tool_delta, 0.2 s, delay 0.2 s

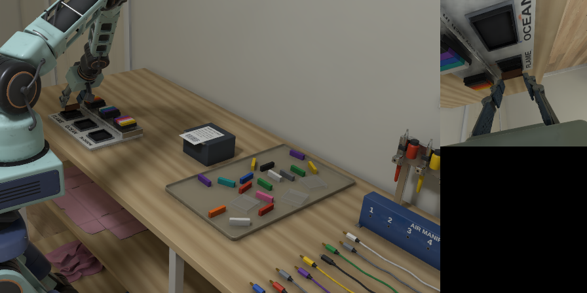R -455 699 1673, -43 74 52, -77 0 -64, 49. Base. Camera 1533, 3 45 89, 100 -6 0

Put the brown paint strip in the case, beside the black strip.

R504502505500500500495
